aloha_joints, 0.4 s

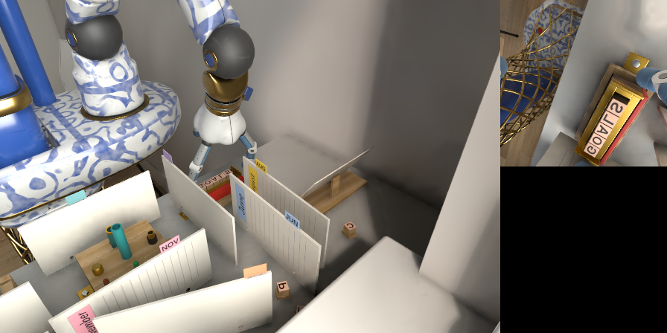R joints 83 29 1 117 5 55 13, 122 -317 72, 4 35 -94, -16 -92 -35, 139, tips 0 -82 146, 52 32 148, -78 43 143. Torso joints 474. Base. Camera -192 -813 470, 51 63 -59, 76 -65 -5
[1.453, 0.497, 0.012, 2.038, 0.095, 0.953, 0.226, 0.98, 0.000, -0.082, 0.146, 0.052, 0.032, 0.148, -0.078, 0.043, 0.143, 0.474, 0.000, 0.000, 0.000]

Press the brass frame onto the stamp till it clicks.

[1.418, 0.369, 0.016, 2.171, 0.051, 0.795, 0.205, 0.97, 0.000, -0.082, 0.146, 0.053, 0.031, 0.147, -0.077, 0.043, 0.144, 0.474, 0.000, 0.000, 0.000]
